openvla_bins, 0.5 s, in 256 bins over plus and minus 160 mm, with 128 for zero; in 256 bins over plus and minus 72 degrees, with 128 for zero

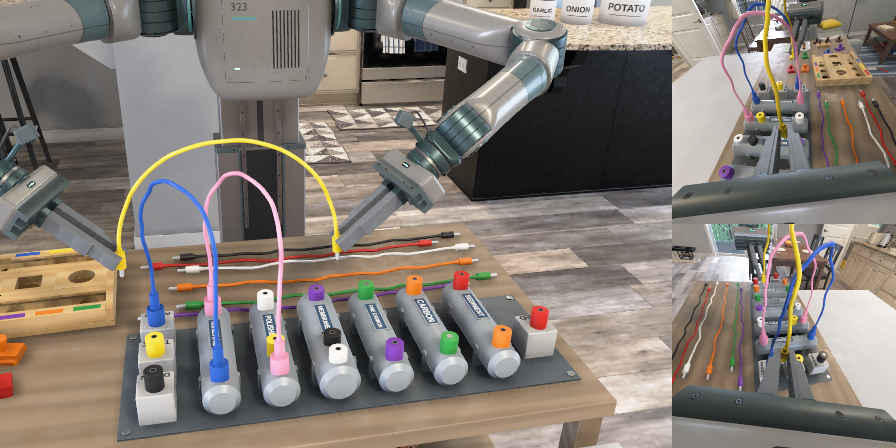R -330 48 1026, 79 58 20, -10 44 -89, 13. L 10 23 1098, -74 67 -4, -41 -41 82, 13. Base. Camera 692, 2 -90 -44

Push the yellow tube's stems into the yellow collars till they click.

158 172 117 128 131 128 0 76 187 74 128 125 128 1 128 128 128
